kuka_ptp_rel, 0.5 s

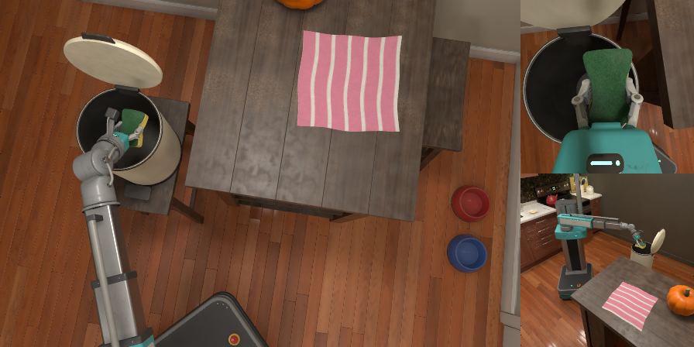R joints -68 113 139 -26 -53 -144, 428 765 103, 55 43 -71, 65 -76 4, 43. Torso joints 656. Camera 536 304 1203, 9 13 -99, 81 -59 0

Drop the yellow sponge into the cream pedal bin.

PTP_REL {A1 -2.72, A2 16.1, A3 15.8, A4 6.44, A5 -4.17, A6 -4.18}
GRIP(40.8)
